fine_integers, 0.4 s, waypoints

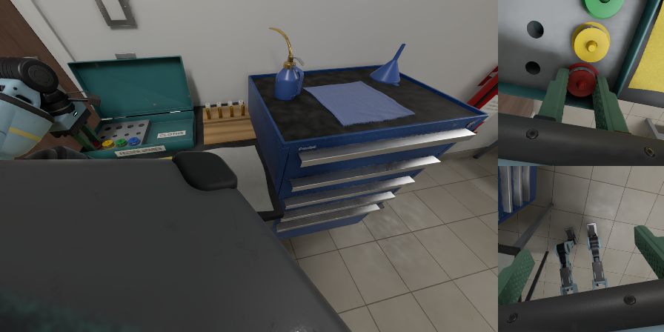R 499 -118 346, 1 0 -100, 0 -100 0, 110. L 5 685 38, 1 1 -100, -42 -91 -1, 27. Base. Head 54 49. Camera 177 64 394, 38 54 -75, 81 -58 0
49919,-11753,34562,-31387,-8,-188,11000,457,68537,3842,-30559,6660,-77,2724,0,0,0,9504,8516

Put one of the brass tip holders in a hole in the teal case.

49909,-11776,34551,-31387,-8,-189,11000,459,68527,4216,-30596,6670,-51,4224,12,-23,2,9503,8511
